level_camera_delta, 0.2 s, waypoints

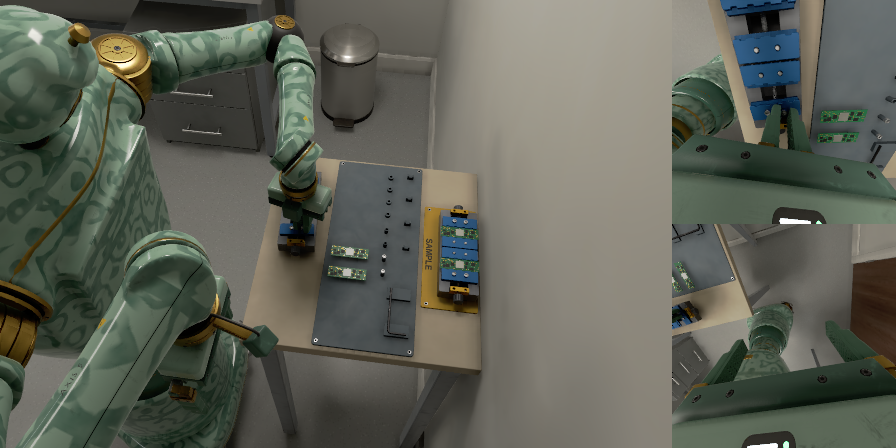R -148 649 229, 0 100 0, -13 0 -99, 110. L -58 900 592, 1 100 0, 93 -1 -37, 11. Base. Camera 1804, 1 83 55, 100 -1 0

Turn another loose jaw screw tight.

R500500500 L500500500500504500510
